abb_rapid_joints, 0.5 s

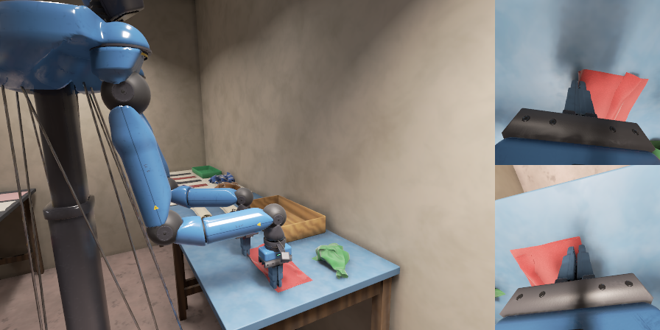R joints 7 4 91 0 -95 -99, 458 -260 16, 0 0 -100, -100 -4 0, 8. L joints -33 14 78 0 -92 -54, 448 -24 16, 0 1 -100, 100 5 0, 2. Torso joints 726. Base. Camera 92 -985 541, 36 92 -17, 93 -37 -4
T_ROB_R: MoveAbsJ [6.6,3.7,90.9,0.0,-94.6,-98.9], vmax, fine, tool0;
T_ROB_R: g_MoveTo 7.8;
T_ROB_L: MoveAbsJ [-33.3,13.6,78.1,-0.2,-91.9,-53.9], vmax, fine, tool0;
T_ROB_L: g_MoveTo 2.1;
Set_torso [726.4];
Set_base [0.0,0.0,0.0];

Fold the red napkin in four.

T_ROB_R: MoveAbsJ [6.7,3.8,91.6,0.0,-95.4,-99.0], vmax, fine, tool0;
T_ROB_R: g_MoveTo 7.0;
T_ROB_L: g_MoveTo 4.7;
Set_base [0.0,-0.1,0.0];
